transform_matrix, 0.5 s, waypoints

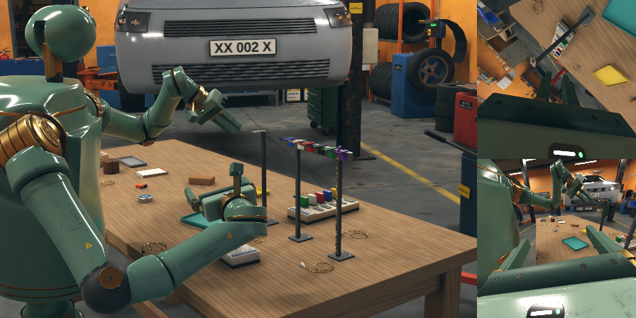R 415 -70 227, -29 95 10, 95 27 17, 110. L 481 324 288, 75 14 -65, -56 66 -50, 20. Base. Camera 404 -1374 595, 5 97 -23, 100 -6 -2
right matrix: -0.135 0.948 -0.289 0.415 -0.140 0.270 0.953 -0.070 0.981 0.169 0.096 0.227; gripper: 0.110
left matrix: -0.354 -0.562 0.748 0.481 -0.740 0.657 0.143 0.324 -0.572 -0.503 -0.648 0.288; gripper: 0.020
base: 0.000 0.000 0.000

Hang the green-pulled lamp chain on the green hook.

right matrix: -0.136 0.948 -0.289 0.415 -0.141 0.270 0.952 -0.070 0.981 0.170 0.097 0.227
left matrix: -0.131 -0.868 0.479 0.417 -0.951 0.247 0.187 0.479 -0.281 -0.431 -0.858 0.182
